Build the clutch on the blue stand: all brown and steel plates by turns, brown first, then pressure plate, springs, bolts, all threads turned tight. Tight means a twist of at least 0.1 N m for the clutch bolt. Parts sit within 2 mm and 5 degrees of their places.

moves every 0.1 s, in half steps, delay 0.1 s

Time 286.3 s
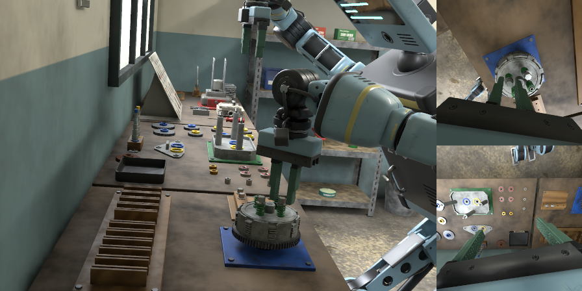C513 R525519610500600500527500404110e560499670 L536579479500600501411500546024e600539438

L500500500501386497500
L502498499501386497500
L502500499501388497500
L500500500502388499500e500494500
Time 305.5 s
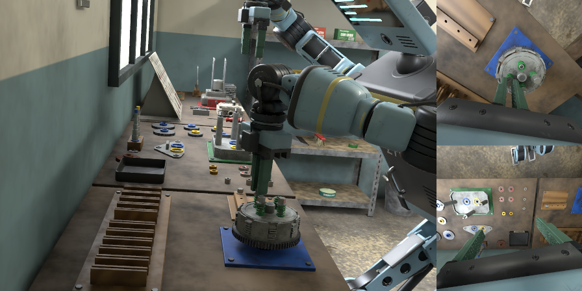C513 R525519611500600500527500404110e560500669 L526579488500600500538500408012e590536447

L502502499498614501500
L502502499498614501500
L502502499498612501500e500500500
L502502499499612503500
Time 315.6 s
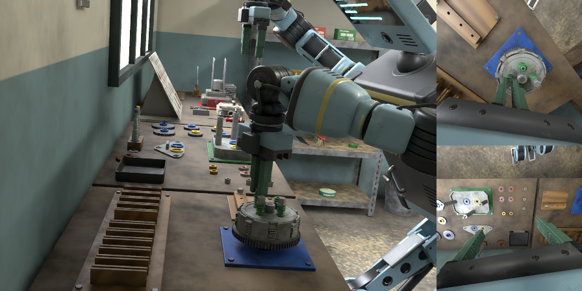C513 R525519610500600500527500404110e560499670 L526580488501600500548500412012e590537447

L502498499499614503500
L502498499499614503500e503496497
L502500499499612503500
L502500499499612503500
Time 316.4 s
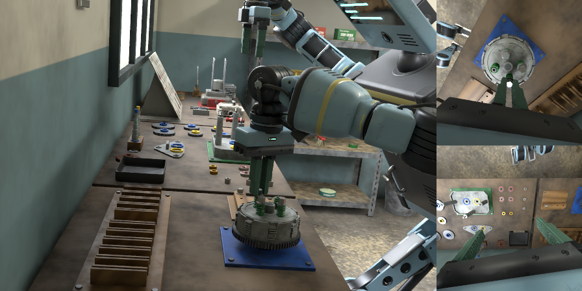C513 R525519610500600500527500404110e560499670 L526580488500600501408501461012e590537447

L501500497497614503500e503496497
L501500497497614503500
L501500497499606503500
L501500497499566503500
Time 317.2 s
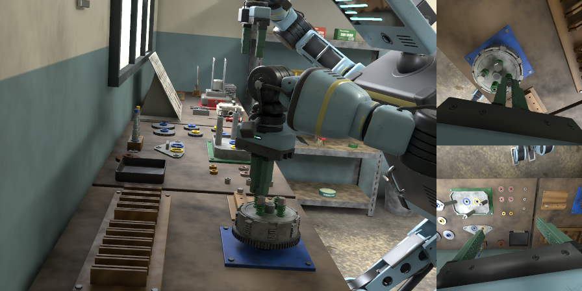C513 R525519610500600500527500404110e560499669 L526580488500600500427500568012e590538447

L499498498500488500500
L500500500500450500500e502494499
L500500500500412500500
L500500500500392500500
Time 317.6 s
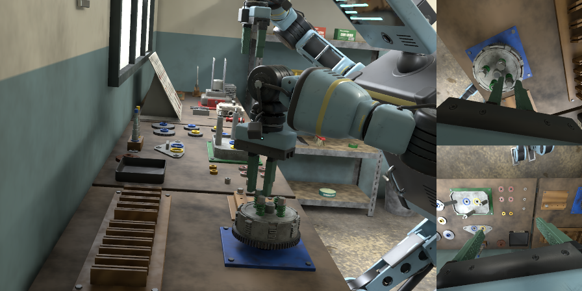C513 R525519610500600500527500404110e560499670 L526579488500600500412500548024e590537447

L502502499501388497500e500500500
L500500500502388499500
L500500500502388499500
L501502502501390497500e500498500
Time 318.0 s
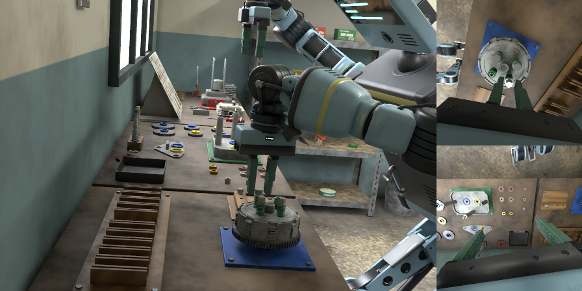C513 R525519610500600500527500404110e560499670 L526579488500600500405500468024e591537447

L500500500501390497500
L500498500502388499500
L500500500502388499500e500498500
L500500500501388497500
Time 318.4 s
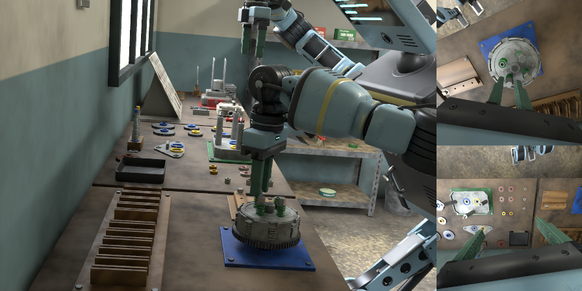C513 R525519610500600500527500404110e560499670 L526579488500600500459500409024e590537447

L500500500501388497500
L500502500502388499500e503498497
L500500500502388499500
L500498500502390499500
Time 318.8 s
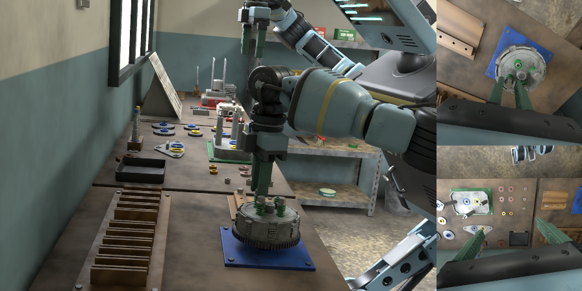C513 R525519610500600500527500404110e560499670 L526580488500600500539500408024e591537447

L500498500501390497500
L500500500501388497500e502498499
L500500500502388499500
L500500500502388499500
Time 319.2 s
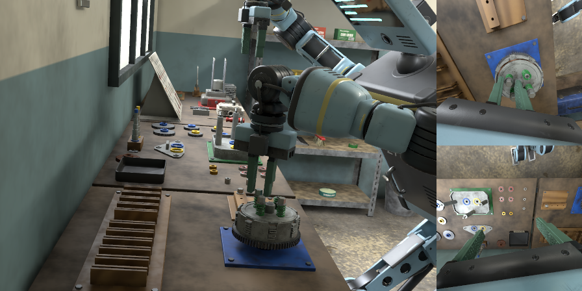C513 R525519610500600500527500404110e560500669 L526579488500600500594500466024e590537447

L500500500501396497476e502498499
L500500500499430498500
L500500500500468500500
L501500502500490500500
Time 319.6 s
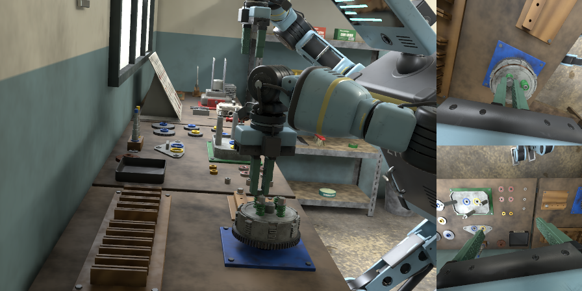C513 R525519610500600500527500404110e560500669 L526579488500600500597500524013e591536447

L501500502500502500500
L501500502500544500500
L501500502501588502500e500500500
L501500502499610503500
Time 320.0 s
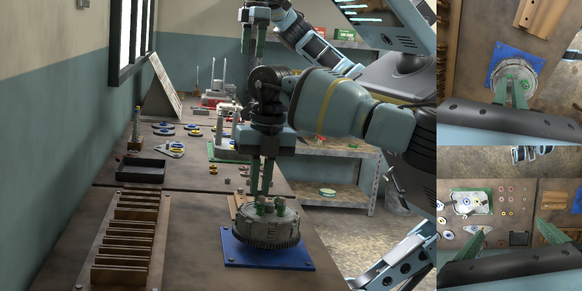C513 R525519610500600500527500404110e560500669 L526579488500600500600500508012e590537447

L501500502499614503500
L501500502499616503500e498500501
L503500501499616503500
L503500501499616503500
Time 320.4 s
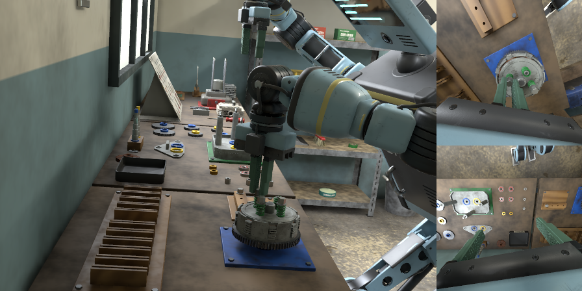C513 R525519610500600500527500404110e560499670 L526580488500600500573500432012e590537447

L503500501498616501500e502498499
L503500501498616501500
L503500501498616501500
L502500499498616501500e500498500
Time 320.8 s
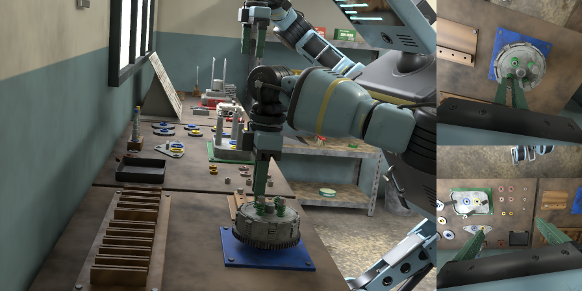C513 R525519610500600500527500404110e560499670 L526580488500600500498500400012e590537447

L504500498498616501500
L504500498499614503500
L504500498498614501500
L504500498498616501500e500498500
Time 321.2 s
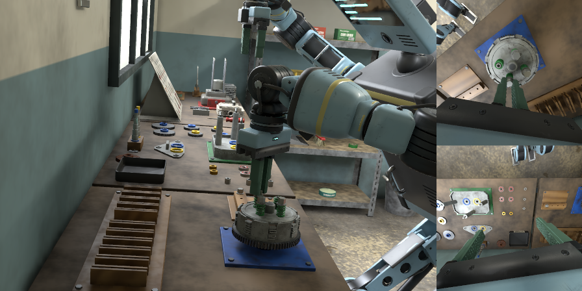C513 R525519611500600500527500404110e560499670 L526580488500600501425500434012e590537447

L501500497498616501500
L501500497499614503500
L501500497497614503500e500498500
L501500497497614503500
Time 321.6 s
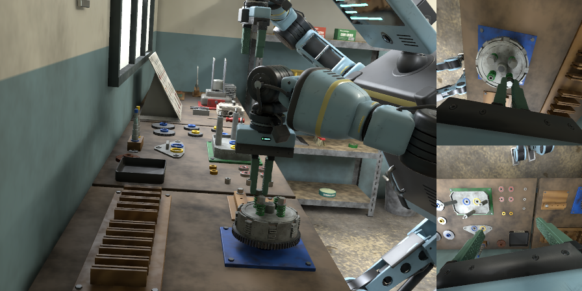C513 R525519611500600500527500404110e560499670 L526580488501600501401500512012e590538447

L501500497497608503500
L501500497499568503500
L499500498500526500500
L499500498500506500500
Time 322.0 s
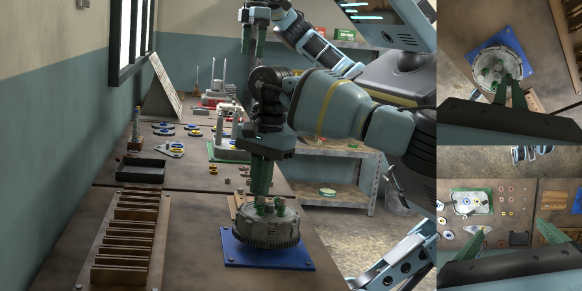C513 R525519611500600500527500404110e560499670 L526580488500600500425500567012e590538447

hold
L499500498498500501512
hold
hold
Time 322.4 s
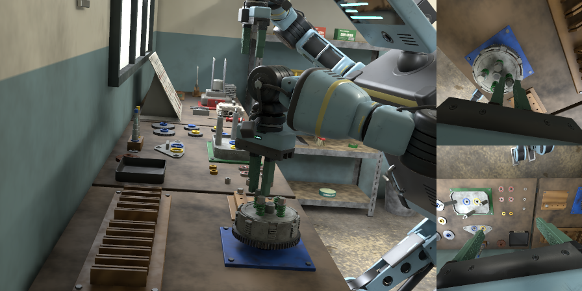C513 R525519610500600500527500404110e560499670 L526580488500600500426500567024e590538447

hold
L500500500501494502500
L500500500502454499500e505494496
L502500499502412499500
